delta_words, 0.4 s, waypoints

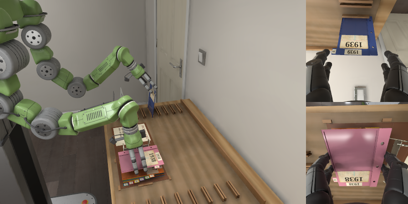R -74 646 719, 12 99 2, -25 1 97, 121, tips 19 -69 147, 18 69 147, -18 68 147, -18 -68 147. L -24 514 1215, 61 78 16, -25 0 97, 126, tips 18 75 146, 18 -75 146, -18 -75 146, -18 75 146. Base. Camera 719, -1 46 89, 100 1 0

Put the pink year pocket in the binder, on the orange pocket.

R right 1 down 2 tipaway 0 close 15t500505501i500491503m500489503r500514503 L right 2 down 7 close 1t500502499i500498499m500498499r500502499 B500500500
